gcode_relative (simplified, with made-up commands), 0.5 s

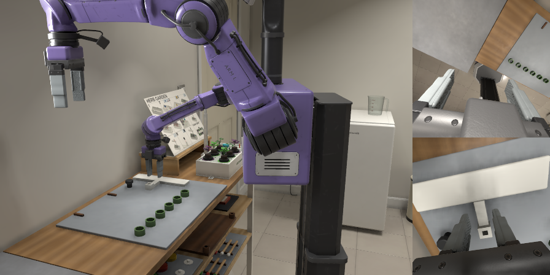R 495 -443 63, 0 0 -100, -95 32 0, 40. L 544 219 484, 0 0 -100, 0 -100 0, 94. Base. Camera 153 1105 613, 7 -97 -24, -100 -7 -1

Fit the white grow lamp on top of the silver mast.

T1 G91 G1 X0.8 Y0.2 Z-34.0 A0.0 B0.0 C0.5 S40.1
